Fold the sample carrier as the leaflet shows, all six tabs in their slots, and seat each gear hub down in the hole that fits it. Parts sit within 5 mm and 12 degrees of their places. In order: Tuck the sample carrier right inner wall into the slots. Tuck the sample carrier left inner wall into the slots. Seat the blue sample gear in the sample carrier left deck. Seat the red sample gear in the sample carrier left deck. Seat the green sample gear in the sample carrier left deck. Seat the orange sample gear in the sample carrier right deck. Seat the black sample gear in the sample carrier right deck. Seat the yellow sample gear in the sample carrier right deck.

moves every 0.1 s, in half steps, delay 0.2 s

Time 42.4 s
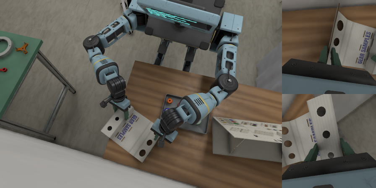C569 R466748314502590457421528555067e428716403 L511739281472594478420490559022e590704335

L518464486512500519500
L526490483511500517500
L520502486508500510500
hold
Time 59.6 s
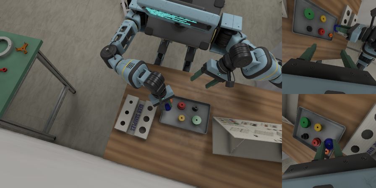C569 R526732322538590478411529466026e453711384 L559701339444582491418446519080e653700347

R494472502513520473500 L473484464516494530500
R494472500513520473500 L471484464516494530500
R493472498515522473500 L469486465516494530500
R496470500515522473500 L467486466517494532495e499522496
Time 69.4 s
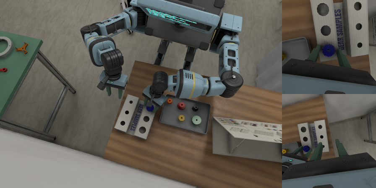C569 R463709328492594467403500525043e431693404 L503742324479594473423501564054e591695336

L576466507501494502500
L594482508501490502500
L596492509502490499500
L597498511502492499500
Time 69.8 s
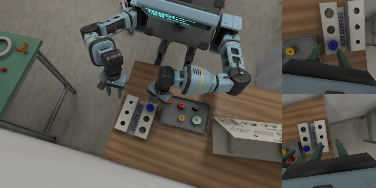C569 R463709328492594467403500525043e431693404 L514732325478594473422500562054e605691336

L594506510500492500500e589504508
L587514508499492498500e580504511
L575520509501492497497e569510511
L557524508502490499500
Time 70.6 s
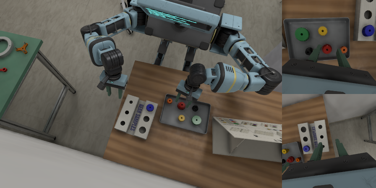C569 R463709328492594467403500525043e431693404 L546737328482594471414500552051e632695338

hold
L500504500500500500492
L499528503
L500550504
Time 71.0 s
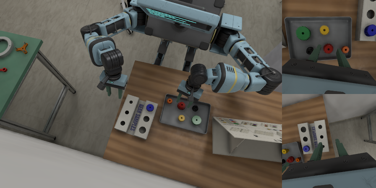C569 R462709328492594467403500525043e431693404 L546737328482594470414500551046e633695338

L499548503
L501530502
L501514502
hold
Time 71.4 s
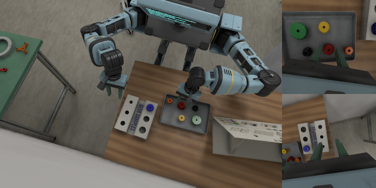C569 R463709328492594467403500525043e431693404 L546746328482594470414500551043e633700337

hold
L500500500499500498460
L500500500499500498460
L500500500500500500460
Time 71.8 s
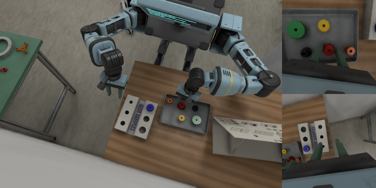C569 R463709328492594467403500525043e431693404 L546747328482594470414500551043e633700337

L500500500500500500469
R502498499501502497503 L500494500
R514490503500506485500e500500500 L499468498e500480504
R527482509502510471500e498500501 L499444498501500504500e504470509
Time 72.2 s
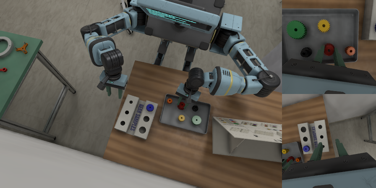C569 R463709328492594467403500525044e431693404 L546747328483594470414501551030e632700337

R530480512502512467500 L504444500508498514500
R532480509502514467503 L510456498513496527500
R535478508501514465500 L513462495515496533500
R535478508503512464500 L511464496516498535500
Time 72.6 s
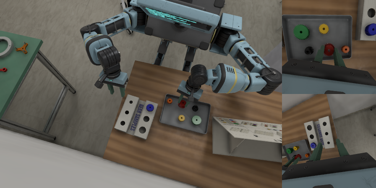C569 R468705330509594468408520533049e431694404 L547736328476593474414492550030e638697340

R533480508503512464500 L503460497514498535500
R535480508501514465504 L494458496515496533500
R537482507502514467500 L486458497515496533500
R538484504502512467500 L481460497516496535500
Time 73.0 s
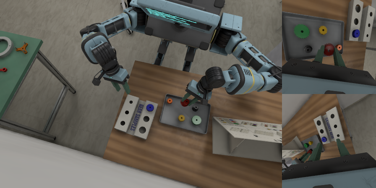C569 R476701331530589467420543542053e429697405 L548728327453587484418464545030e649702344

R538486502503512464500 L480458497516496535500
R538488502503514464504 L476460499513496533500e511510506
R537488500501514465500 L471460498513496533500e510512504
R539488500501512465500 L471460498516498535500e505512502
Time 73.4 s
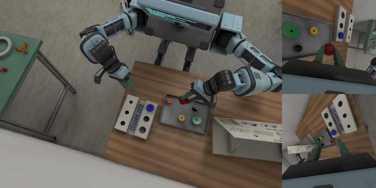C569 R484697332549579464439561551057e428701405 L544718327433574492430439537030e652705345

R540492499502512467500 L471460497516498535500
R540490499501514465504 L471460497514496535500
R538492498501514465500 L471462498514496535500
R536492499501512465500 L471460498515496533500
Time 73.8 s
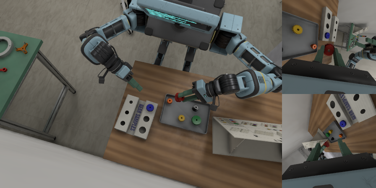C569 R493694332564565459462573556061e426708406 L537709326416555498447419527030e653708345

R536492499503512464500 L471462497515496533500
R535492497503514464504 L471460498514496535500
R537490496502514467500 L473460498514496535500
R538490498502512467500 L473460498516498535500
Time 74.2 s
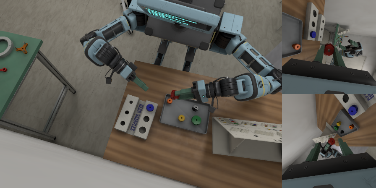C569 R501693331575546453490579560065e424715408 L531701326405532501469406515030e652713344

R535492497501512465500 L473460498516498535500
R531494496500512468500 L477462496513496532500
R519496499501508480500 L487478499507498519500
L496492500
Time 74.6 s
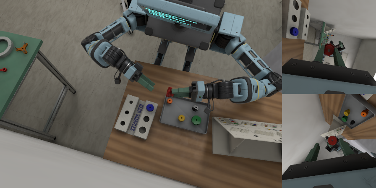C569 R509691330579526445516578561065e424721408 L525691326400506501494400502030e649717343

R500500500
L500500500500500500500
R506500498
R533504487
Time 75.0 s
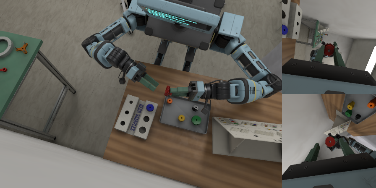C569 R511690331579522443522576561065e424721408 L524689325400501501499400500030e649718342

R560506478
R558504479
R538502487
R517500495
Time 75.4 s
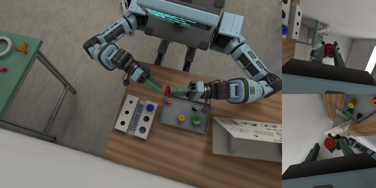C569 R520691327580522444522576561065e429720402 L524690325400501501499400500030e649718342

hold
hold
R498500501500500500460
R500500500500500500460
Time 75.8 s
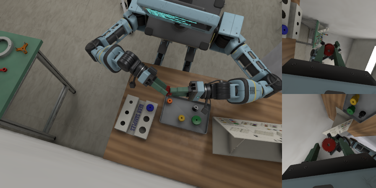C569 R523691326579522444522576561065e430720401 L524689325400501501499400500030e649718342

R500500500500500500460
R500500500500500500460
R500500500500500500490 L500500500500500500517
R500500500500500500490
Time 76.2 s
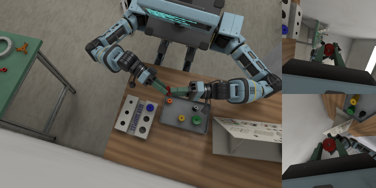C569 R523691326579522443522577561043e430720401 L524690326400501501499400500030e649718342

R500500500500500500490 L500500500
hold
R498500501 L504500499
R487500505 L527500492
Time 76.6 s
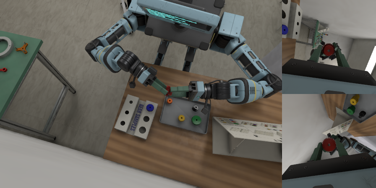C569 R523691326579522443522576561043e430720401 L524689325400501501499400500047e649718342

R475502508499500503500 L549504483499500498500
R478514504497494514500 L545520482494500485503
R486528497497486525500 L532536487489500472504
R490532496497484529500 L523544489487500467500
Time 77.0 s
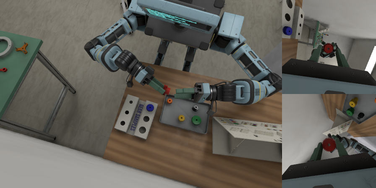C569 R519693327579527446514579560043e428720403 L533692322400508500492400503051e654720345

R491534495495484532500 L523546489487498467500
R490534496494484533500 L523546489487498467500
R490534496495484532500 L525546488486500465505
R489532494495486532500 L525544488486500465500
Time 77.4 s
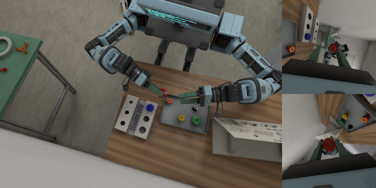C569 R517700326578542453491581558043e430718400 L537701320405530498470405513051e656715347

R489532494495486532500 L526544490486500465500
R487534494495486532500 L526544490486498465500e498474501
R486532493495484532500 L525542488487498467504
R486532493495484532500 L527542487489500466500
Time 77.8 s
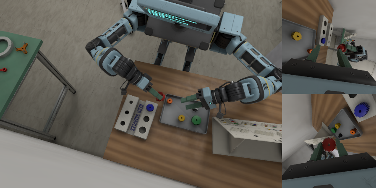C569 R514707325570559460465577553043e433714398 L543711317416553492446419523056e656711347

R486534493495486532500 L527544487488500464500
R486532493494486533500 L529542486486498465500
R487530494494486533500 L530540488486498465504
R486530493495486532500 L530540488486500465500
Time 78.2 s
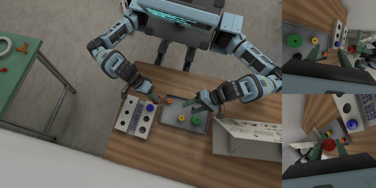C569 R511715323558574465441567544043e436710395 L549721314433572485427438530060e655708346

R484532491495484532500 L529540486487500467500
R484530491495484532500 L529538486487500467500
R484528493495486532500 L532538487486500465504
R484530493495486532500 L532534487486498465500e484482493
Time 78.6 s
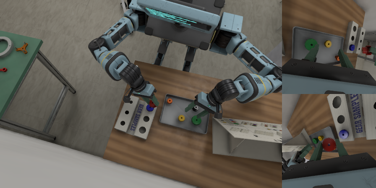C569 R508722321542585469421551534043e440707393 L555730311453585476414463535064e652706345

R484530491495484530500 L529528486487498467500
R483528490493484531500 L523520489487500467500
R483528490494486533500 L519514493487500468500
R483524490495486532500 L511506496492498480500
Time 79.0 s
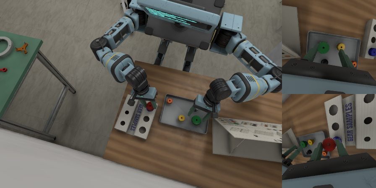C569 R504728319524592469408532522043e443704391 L562736308476591466408490538068e648703343

R484518491495484532500 L504502499497500493503
R486514493495484532500
R489510494495486530500
R492504497497492519500
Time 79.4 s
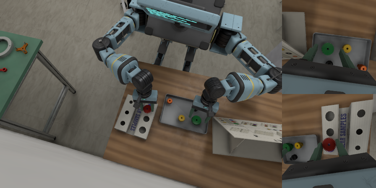C569 R500733317505595468401508509043e446701389 L563737307485591462407500538071e646702342

hold
hold
hold
hold
hold
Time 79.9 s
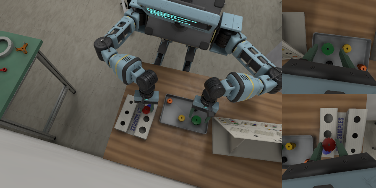C569 R499734317498594466400500506043e447700389 L563737307485591462407500538071e646702342

R502512467
R502524441
R501526454
R500518483
R501510497
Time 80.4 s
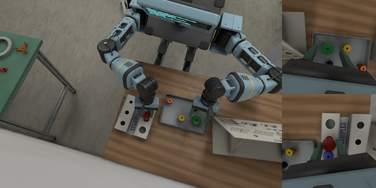C569 R500738309498594467400500506043e453702385 L563737307485591462407500538071e646702342

R500510500
R500512500
R499512498
R500506500
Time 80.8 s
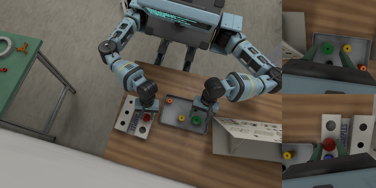C569 R500740308498594466400500506043e452704385 L563737307485591462407500538071e646702342

hold
R500500500
hold
R500502500 L500504500500500500491
R500510500 L502526499
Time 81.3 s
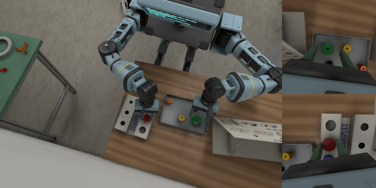C569 R500741308498594466400500506043e452704385 L563737307485591462407500538071e646702342

R500520500 L503548497
R500516500 L501546497
L500530500
L500514500
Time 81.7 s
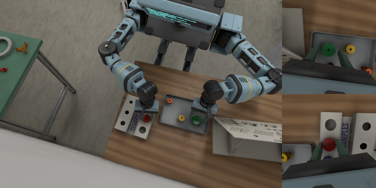C569 R500744308498594466400500506043e452705385 L563745307485591462407500538062e647706342

L500504500
hold
R500504500500500500514 L500500500500500500460
L500500500500500500460
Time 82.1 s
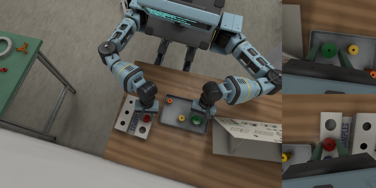C569 R500744308498594466400500506043e452705385 L563747307485591462407500538062e647706342

L500500500500500500460
L500500500500500500490
R500484500 L500482500500500500490
R500454500 L500454500500500500490
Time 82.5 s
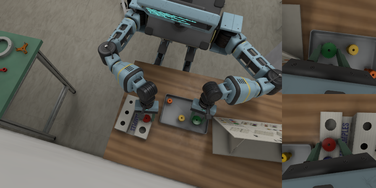C569 R500744308498594466400500506057e452706385 L563747307485591462407500538049e647706342

R482438509e493462509 L480436499500502500500e478464494
R450448526 L447436495500506500500
R423466539 L419446491500508500500
R416478542 L408462489500508500500
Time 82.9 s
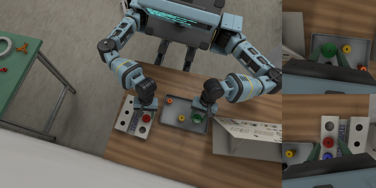C569 R493732312498594466400500506057e448700388 L556733306484591463409500540049e641700340

R416482542 L404476491500510500500
R416484544 L404488491498510501500
R416486544 L401496490498510501500e409484489
R416486542 L399500490498510501500e411490492
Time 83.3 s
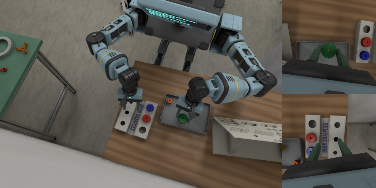C569 R476729321498594466400500506057e433700400 L537729305481591464411500546049e622696335

R435488532 L402500492498510501500e409494497
R470496516 L402506492500510500500
L408508489500510500500
L416514490498508501500
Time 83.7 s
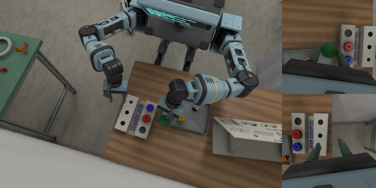C569 R463727328498594466400500506057e425700409 L515729303479592466415500553049e601695335

L431516493498508501500
L448514495498510501500
L468510495499508503500
hold
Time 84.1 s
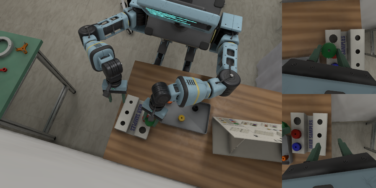C569 R463727328498594466400500506057e425700409 L499732302477592467419501559049e586697338

hold
hold
hold
L481512473
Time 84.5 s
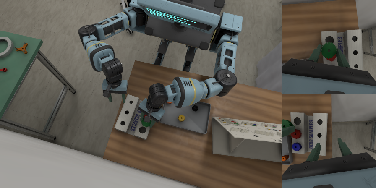C569 R463727328498594466400500506057e425700409 L498733302475591467420500560049e585697338

L463522450
L471524464
L490518487
L500512496
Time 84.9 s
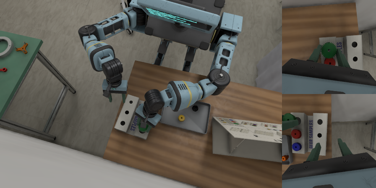C569 R463727328498594466400500506057e425700409 L492737295476591468420500560049e577700340

L499510498
L498512501
L501512502
L502508499
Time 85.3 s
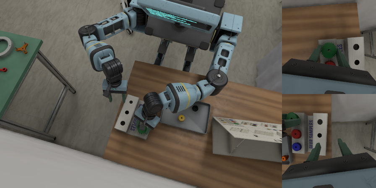C569 R463727328498594466400500506057e425700408 L492739295475591467420500560049e577701340

L500508500501500497500
hold
hold
L501506497
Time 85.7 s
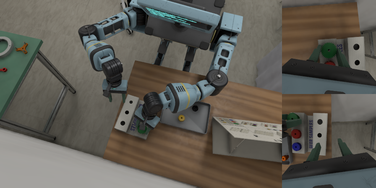C569 R463727328498594466400500506057e425700408 L492739295475591467420500560049e577701340

L501504497
L503504497
L504504499
L503502501
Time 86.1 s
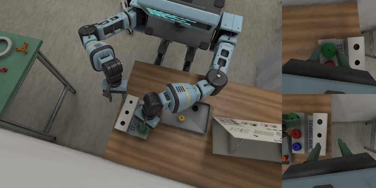C569 R463727328498594466400500506057e425700409 L492739295476591467420500560049e577701340

L500498504
L498498505
L497498503
L496500500
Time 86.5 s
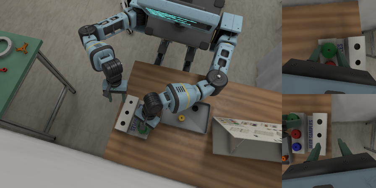C569 R463727328498594466400500506057e425700408 L492740295476591467420500560049e577701340

L497500497
L499502498
L502504499
hold
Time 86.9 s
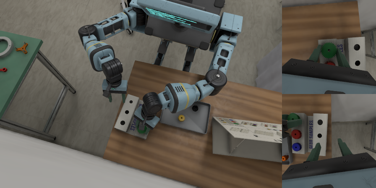C569 R463727328498594466400500506057e425700409 L492740295476591467420500560049e576701340

L502502499
hold
hold
L500510500
L500520500500500500514
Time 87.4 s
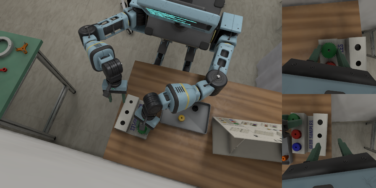C569 R463727328498594466400500506057e425700409 L492740295476591467420500560049e577702340

L500516500
hold
hold
hold
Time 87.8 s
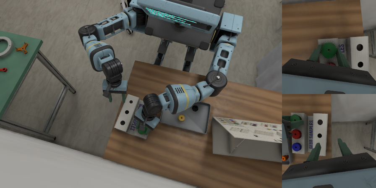C569 R463727328498594466400500506057e425700408 L492743295476591467420500560049e577703339

hold
hold
hold
R507500502500498500500 L500496500
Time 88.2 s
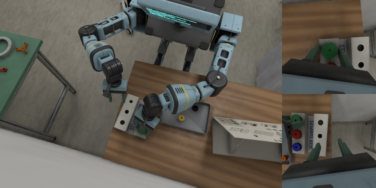C569 R463727328498594466400500506057e425700408 L492743295476591467420500560063e577703339

R545504504500488500500 L500470500
R578506506500478500500 L505444502
R558504505500484500500 L538450519
L572470536
